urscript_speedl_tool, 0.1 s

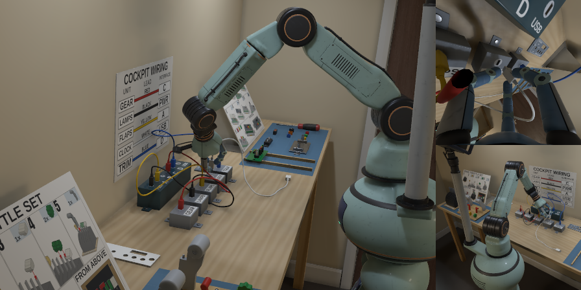R 18 546 1636, 17 77 62, 20 -64 74, 21, tips 0 -23 147, 15 7 147, -15 7 147. Base. Camera 636, 2 29 96, 100 -7 0

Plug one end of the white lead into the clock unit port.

speedl(in_tool([0.000, -0.025, 0.020, 0.18, -0.05, 0.02]), a=5)
rq_move(244)
set_thumb([0.000, 0.000, 0.000])
set_index([0.000, 0.000, 0.000])
set_middle([0.000, 0.000, 0.000])
set_base([0.000, 0.000, 0.00])
